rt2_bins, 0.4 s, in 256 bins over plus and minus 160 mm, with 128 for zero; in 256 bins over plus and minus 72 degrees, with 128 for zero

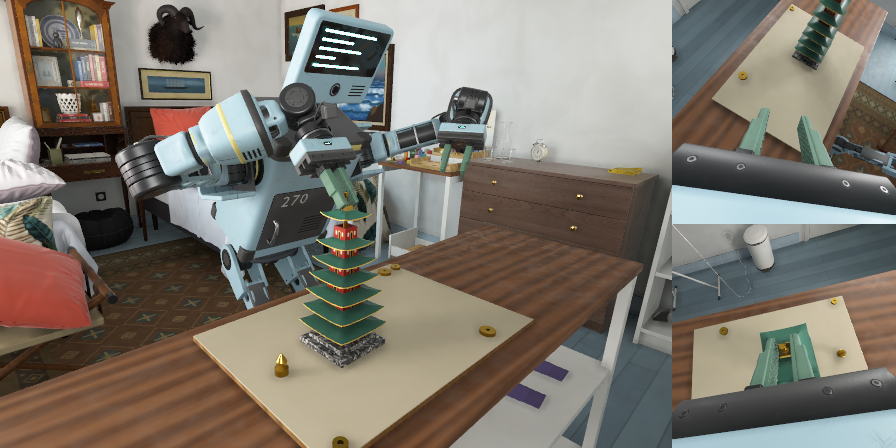R 580 -277 300, 67 0 -74, 1 -100 1, 16. L 532 122 314, 23 -63 -74, -94 -35 0, 37. Base. Camera 1113 -774 477, -72 64 -29, 66 75 2

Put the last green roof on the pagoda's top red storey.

0 128 128 114 128 128 128 234 128 128 128 128 128 128 170 128 128 128
